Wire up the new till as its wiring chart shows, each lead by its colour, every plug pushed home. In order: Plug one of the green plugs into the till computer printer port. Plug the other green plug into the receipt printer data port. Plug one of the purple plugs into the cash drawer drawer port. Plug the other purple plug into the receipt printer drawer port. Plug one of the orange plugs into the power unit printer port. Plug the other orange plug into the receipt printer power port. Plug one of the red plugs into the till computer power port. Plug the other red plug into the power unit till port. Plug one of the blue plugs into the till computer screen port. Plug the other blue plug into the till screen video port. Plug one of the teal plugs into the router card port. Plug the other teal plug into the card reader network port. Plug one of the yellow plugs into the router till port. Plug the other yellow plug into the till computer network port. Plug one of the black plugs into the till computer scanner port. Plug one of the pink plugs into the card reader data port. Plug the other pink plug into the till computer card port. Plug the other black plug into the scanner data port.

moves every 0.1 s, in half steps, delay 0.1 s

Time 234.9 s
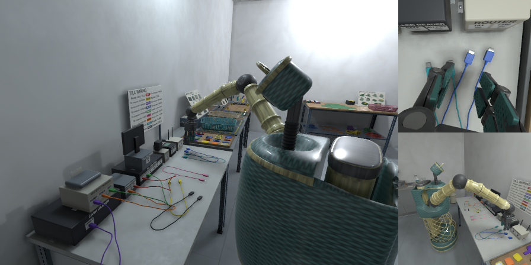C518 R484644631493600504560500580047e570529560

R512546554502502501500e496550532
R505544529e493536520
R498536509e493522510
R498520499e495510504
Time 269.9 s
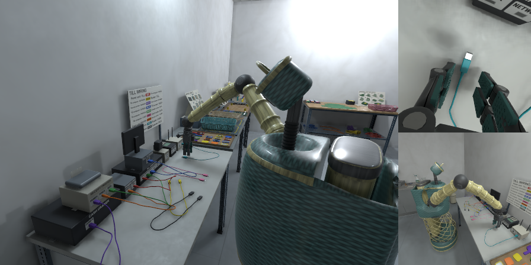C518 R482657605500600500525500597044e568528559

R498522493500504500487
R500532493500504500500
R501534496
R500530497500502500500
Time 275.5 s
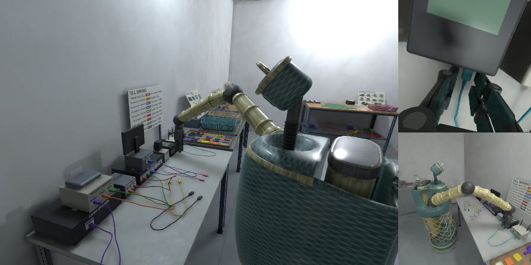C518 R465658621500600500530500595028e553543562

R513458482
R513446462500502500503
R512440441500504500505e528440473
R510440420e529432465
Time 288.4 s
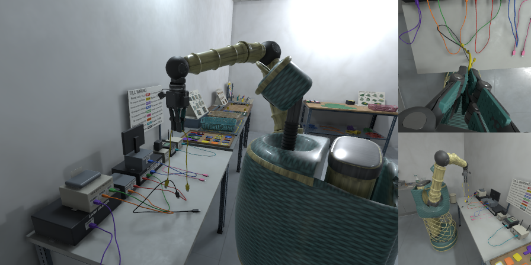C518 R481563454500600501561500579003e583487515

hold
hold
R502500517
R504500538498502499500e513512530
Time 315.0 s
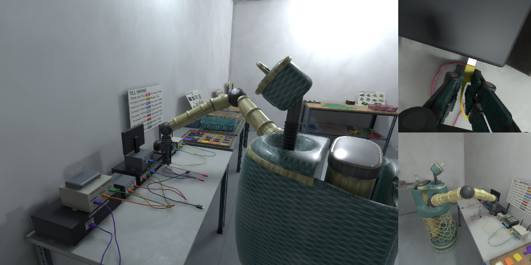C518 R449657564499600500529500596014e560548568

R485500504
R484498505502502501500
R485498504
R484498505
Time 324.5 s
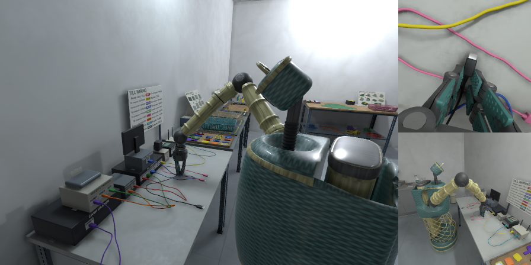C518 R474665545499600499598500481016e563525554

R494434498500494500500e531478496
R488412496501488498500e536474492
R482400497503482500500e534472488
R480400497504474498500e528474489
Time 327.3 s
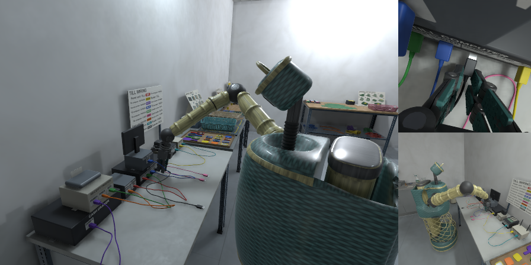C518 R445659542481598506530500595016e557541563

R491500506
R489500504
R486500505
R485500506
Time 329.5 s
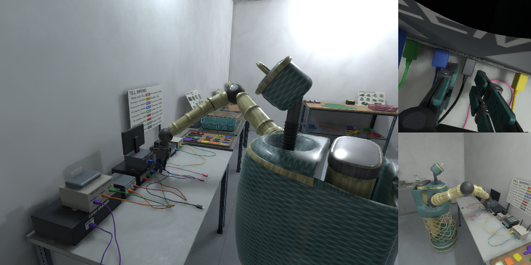C518 R443659544481598506529500596030e555542563

R519452494501492498505e532484507
R532428494500478497500
R544412495500464497507
R552408497498452496500e585490524
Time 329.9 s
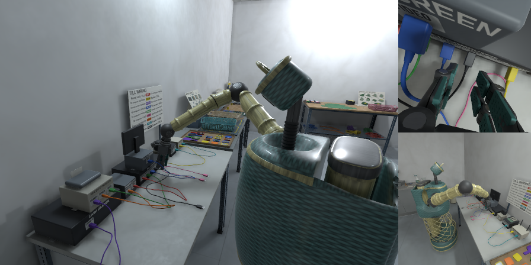C518 R447649543481598505522500597035e563538564

R554418498499442494503e583506530
R556436499499434494500e573516530
R553456500499428494500e561522529
R550476500500428493500e545530527
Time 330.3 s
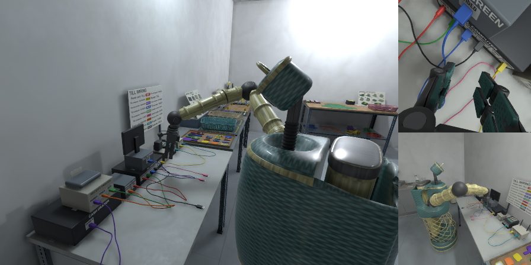C518 R458632542483599497481499598045e580538569

R544492501502428494500e532532524
R541500499502428494500e527530521
R541502499502428494500e522528517
R543500500504430495500e524524515
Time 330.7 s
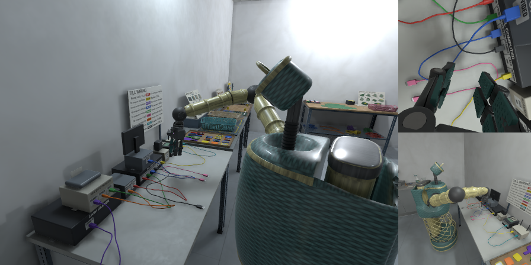C518 R468629542490599491433499574045e588544575

R543500500505430496500e525520514
R541500499505430496500e523520513
R538500499502428497500e520520510
R538500499504428498500e523516510
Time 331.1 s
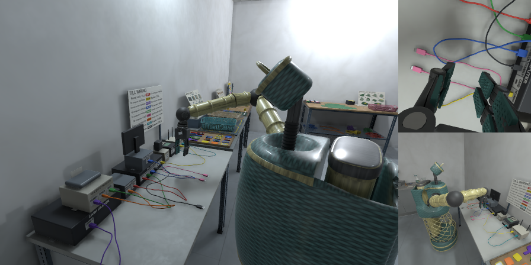C518 R478629543497600491405499530045e594549578

R540500500506430499500e526516509
R543498500506430499500e528516509
R541500499503430500500e531518509
R541502499503430500500e533518510
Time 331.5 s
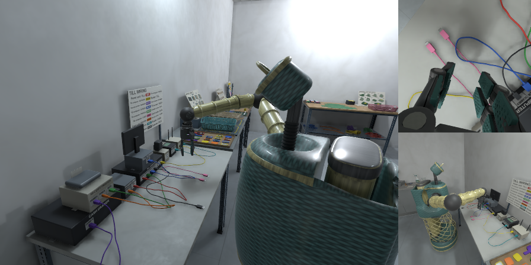C518 R486629543501600495403500477045e600553580

R544512501504430501500e537524511
R553530500503430502500e546532512
R558554499503436502500e550542513
R560574500502448501500e552548514
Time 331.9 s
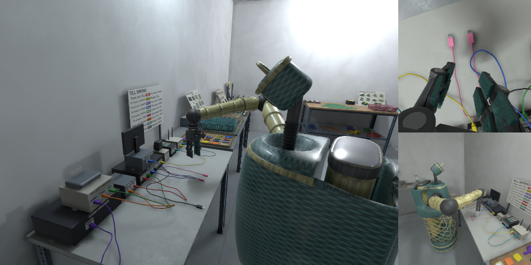C518 R496632543502600498428500431045e609558582

R553584500502460501500e543548513
R541584499502472501500e532544511
R528572499500482500500e517536508
R516554499500492500500
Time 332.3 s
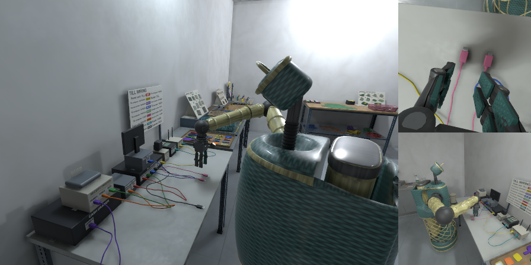C518 R508649543500600500453500412045e618568585

R506530499
R501512498
hold
hold
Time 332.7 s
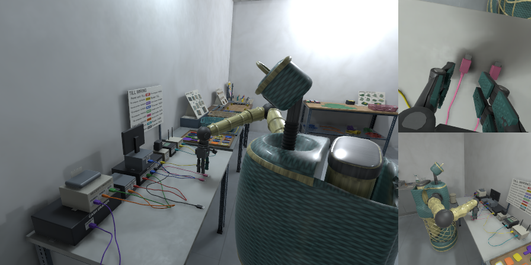C518 R510657543500600500457500410045e619572586

hold
R498498499
hold
R496498499
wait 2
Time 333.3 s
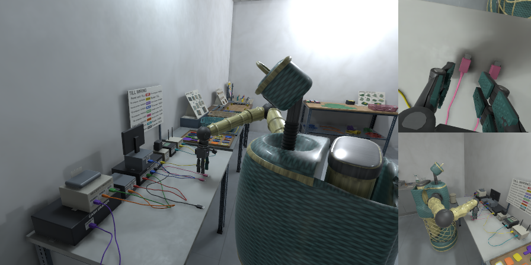C518 R509657543500600500456500410045e619572586

hold
R504510501500500500493
R508522503500502500488
R508532506
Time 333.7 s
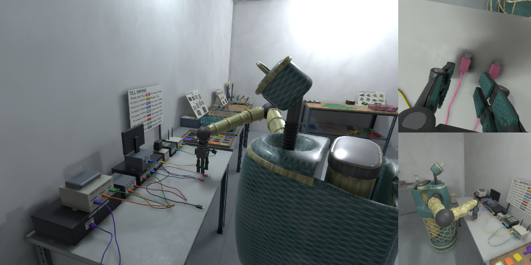C518 R510658543500600500456500410043e619572586

R506534505
R503532502
R501524498e499516504
R501512498
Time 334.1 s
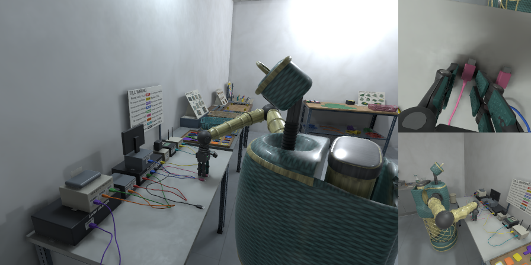C518 R511665544500600500456500410033e619574586

R500512500500500500468
hold
hold
hold
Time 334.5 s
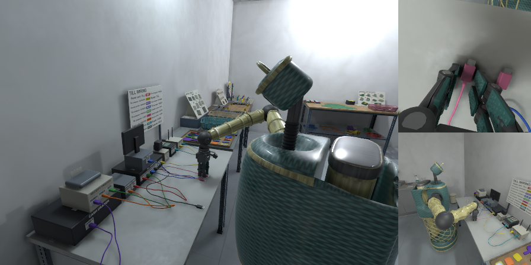C518 R511665544500600500456500410020e619576586

R500510500
R502510501
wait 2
R502492501501502498500
R499472504501504498500
R490436513500512500500
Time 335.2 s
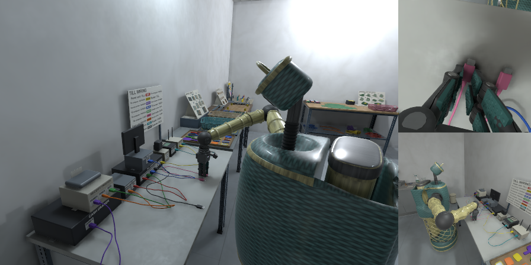C518 R511665544500600500455500411016e619575586

R480408523500524500500e509468492
R473396532500534500500e500464490
R468398539500542500500e493462490
R465404546500552500500e488458489
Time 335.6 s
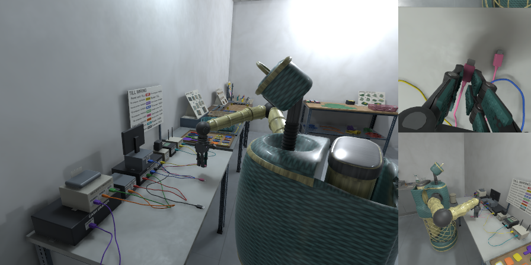C518 R508647549500600500441500419016e621569585

R463414549501562498500e484462491
R464436551501568498500e480470493
R467462550500572500500e478476493
R468482549502574501500e479480494
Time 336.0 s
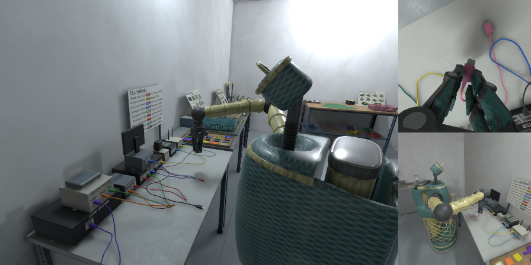C518 R500629559500600499412500453016e618561583

R469494544503574500500e475484496
R469500541503574500500e472486497
R469502541502574501500e471486495
R467500543502572501500e475488496
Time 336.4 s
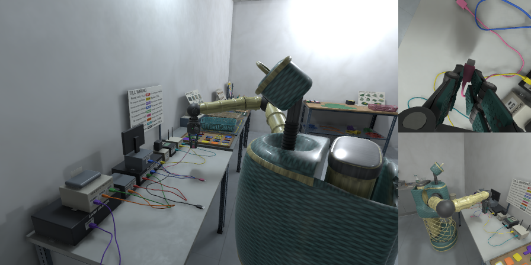C518 R493627570501600500400501507016e612557582

R469498544502572501500e472490497
R470500543502574501500e471488495
R470498543502574501500e469486494
R470498543502574501500e468486493
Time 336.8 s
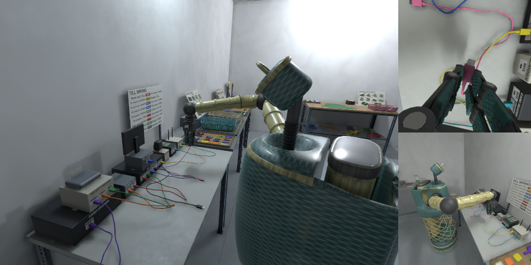C518 R486627579500600499419500558016e606555581

R470500543503574500500e466486492
R469500544503574500500e465488493
R468506546500572500500e462492494
R467526550500572500500e458500496
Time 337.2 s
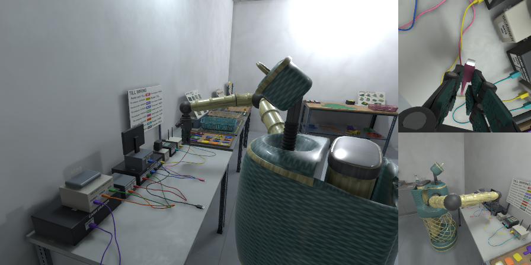C518 R480627589501600500462500593016e598552579

R465548556502570501500e453512499
R464572558502558501500e448524503
R466588555502544501500e448536506
R466590545502530501500e451540505
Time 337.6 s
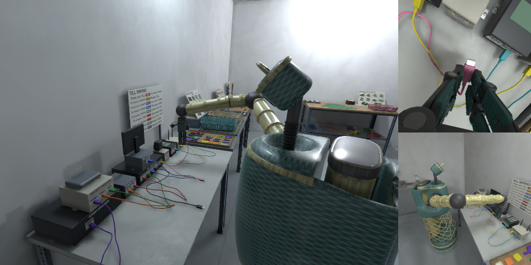C518 R472637601501600499512501599016e588554579

R469582534503522502500e456538505
R476564519e468530503
R484544508502504501500e478524503
R490520500
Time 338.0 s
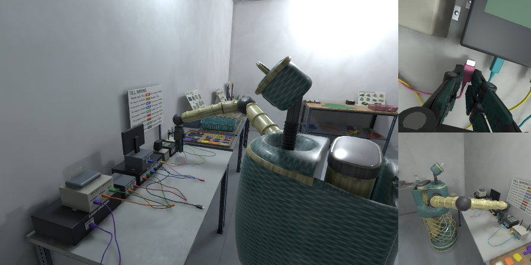C518 R466655609500600499529500596016e578563580

hold
hold
hold
hold
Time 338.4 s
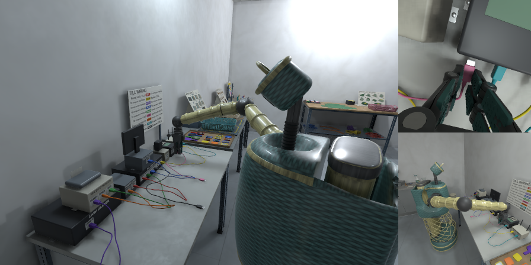C518 R465657609500600500530500595016e576564580

hold
R501500498
R503500500
hold
hold
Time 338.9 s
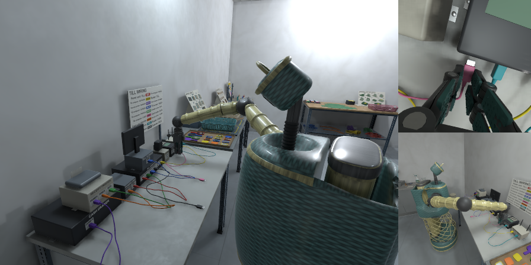C518 R465657609500600500530500595016e576564580

hold
R497498500
R494496501
R492496501
R489498502
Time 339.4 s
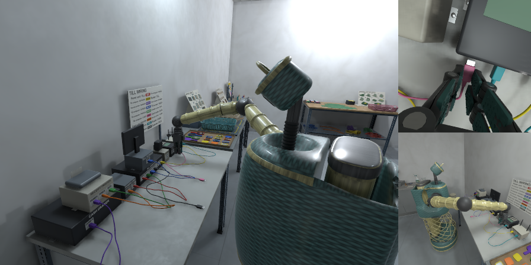C518 R464657610500600500530500596016e576564580

R488498503
R488498503
R488498503
R483496502
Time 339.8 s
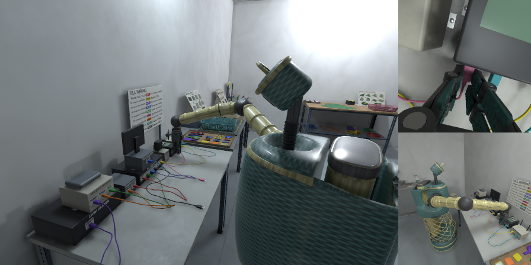C518 R462657610501600499530501595016e573565580

R482496504
R482496504
R486498502
hold
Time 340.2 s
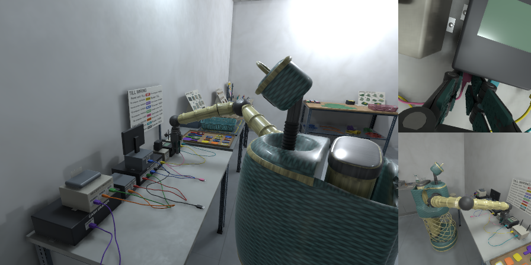C518 R460657611502600499530501595016e570565579

R493496500
R496496499
R500496497
R502496497
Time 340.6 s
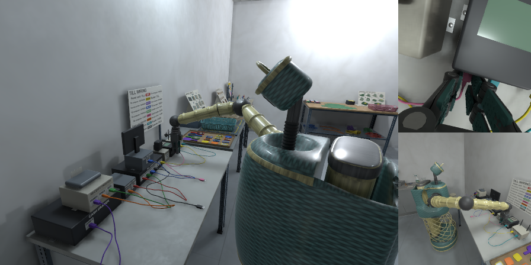C518 R460657611501600499530500595016e571565579

R502496497502498501500
R502496497
hold
hold
R502496497500500500514
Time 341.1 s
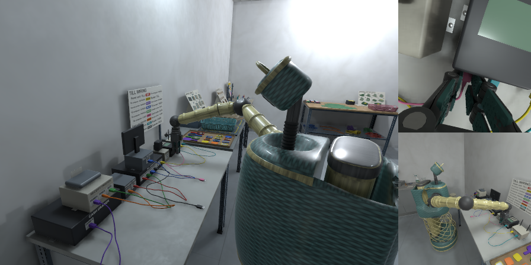C518 R460657611500600500530500595016e571564579

hold
hold
R500500500
R503492500
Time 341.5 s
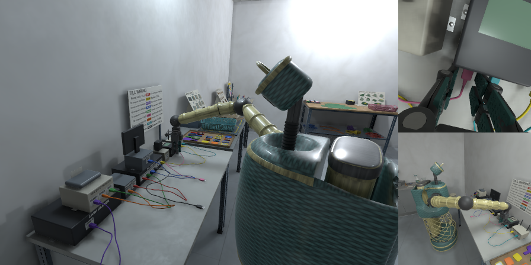C518 R461657610500600500530500595030e572564579

R508474496500498500500
R516452482500490500504e529482502
R527432465500478500500e546472502
R536422449500466500506e556462499
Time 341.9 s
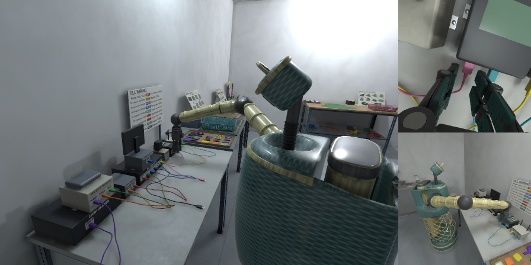C518 R463652609500600500527500596034e575562579

R540416437498454499500e560460497
R540424430498444499503e558468499
R540438430498434499500e556476499
R540456435498428499500e549490502
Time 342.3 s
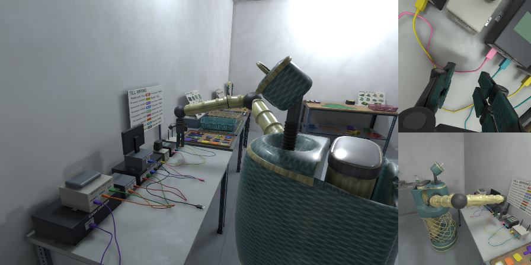C518 R471635597500600501494499600044e588554579

R533476437497426498500e539500505
R527492441498426496500e528506506
R522498444500426497500e524508505
R522500444498426499500e524510505
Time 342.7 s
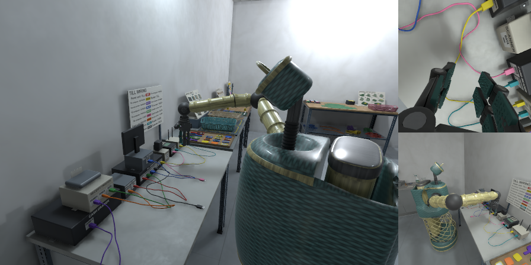C518 R479629583500600501443500582044e597553580

R524498445498426499500e522508504
R524500445498426499500e521512506
R521500446498428499500e518512506
R521500446498428499500e515510504
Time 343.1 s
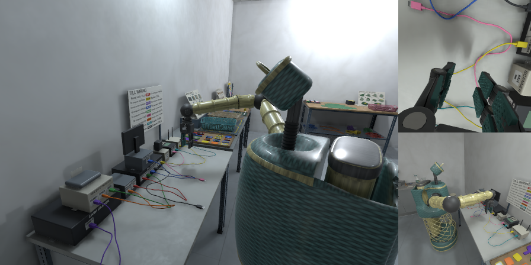C518 R484629572500600501408500540044e603555581

R521500446498426499500e515508504
R522500444498426499500e515510504
R522500444498428499500e512510504
R524502445498428499500e512510504
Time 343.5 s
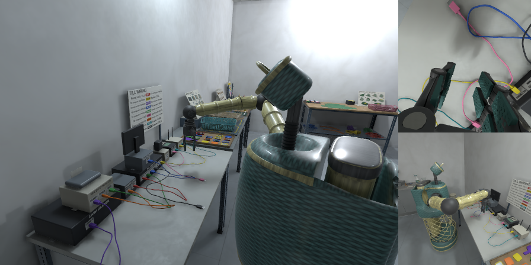C518 R488629560500600501401500485044e606557581

R524502445498426499500e512510504
R527514441498428499500e509512504
R531532433498430499500e505520506
R534552428498438499500
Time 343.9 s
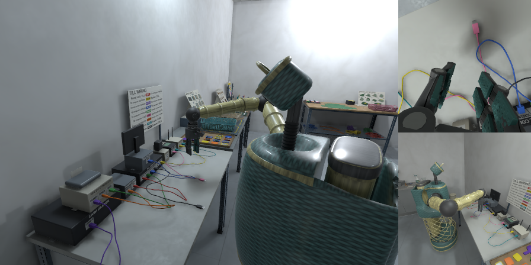C518 R494630548500600501423501436044e608559582

R536570429498450499500
R534578438498462499500
R527578451500472500500e490532510
R518568466499482502500
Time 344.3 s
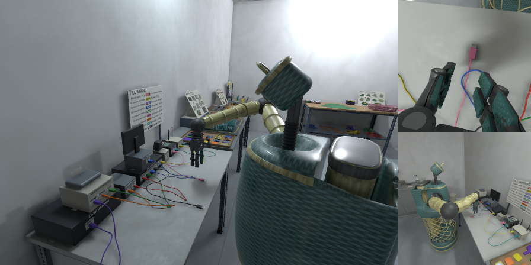C518 R502644533501600501454501411044e608564584

R508554483497492500500
R502532494
R500514497500500500500
R498502499
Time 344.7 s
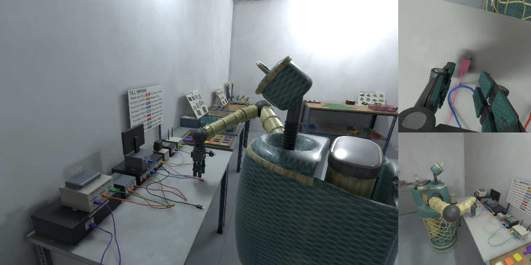C518 R504656529500600500462500408044e606568585

hold
hold
R513510500500502500489
R523520500500502500484
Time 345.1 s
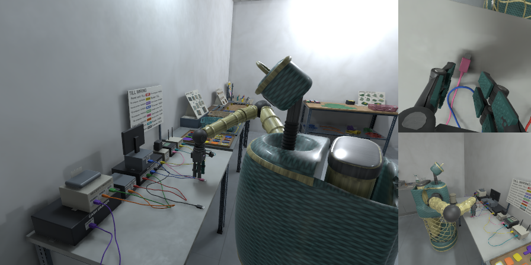C518 R504657528500600500462500408044e605568585

R521530499
R513534500e506522505
R499530502500502500500
R489520504
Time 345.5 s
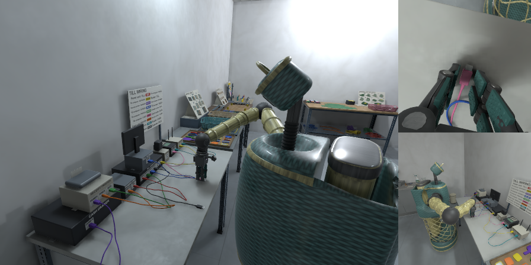C518 R508663529500600500461500408028e608572586

R485512506
R486510505
R491510506
R494510505500500500473
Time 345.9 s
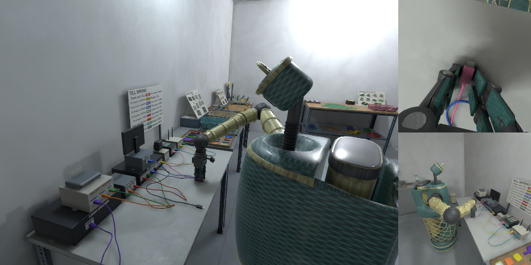C518 R506665529500600500461500408027e606573586

R493510502
hold
hold
hold
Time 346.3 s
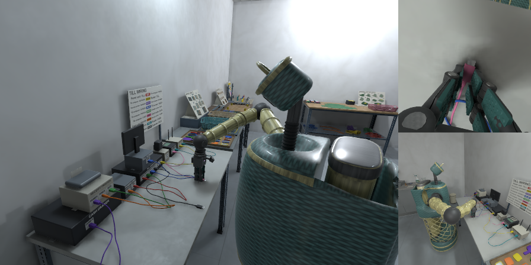C518 R505665530500600500461500408016e605573586

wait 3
R503500510500512500500
R507488520500526500500
R511468536500542500500e538496499
R512452544500558500500e545492497
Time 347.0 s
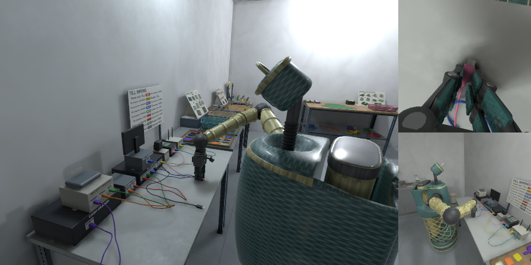C518 R505664532500600500452500412016e608573586

R506450542501568498500e535488497
R497452538501570498500
R489456532501572498500
R482460527500572500500
